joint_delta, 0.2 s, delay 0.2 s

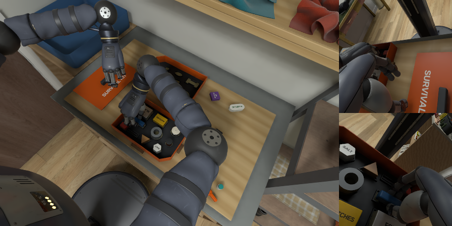R joints 78 4 -92 69 115 -98 -112, 427 30 41, -3 -1 -100, -100 4 3, 13, tips 15 33 124, 24 60 126, 6 61 125, -10 42 56, -22 42 51. L joints 76 39 -77 77 115 -100 -101, 502 198 99, 0 0 -100, 77 63 0, 45, tips 15 -16 124, 24 -77 125, 7 -77 125, -10 -40 66, -22 -39 60. Torso joints 648. Base. Camera 254 -207 642, 40 22 -89, 56 -83 4

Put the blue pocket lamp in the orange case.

R497499499498497502498487t501511497i498492497m500496498r500501499l500500499 L500500500500500500500499t500500500i500500500m500500500r500500500l500500500 B500500500
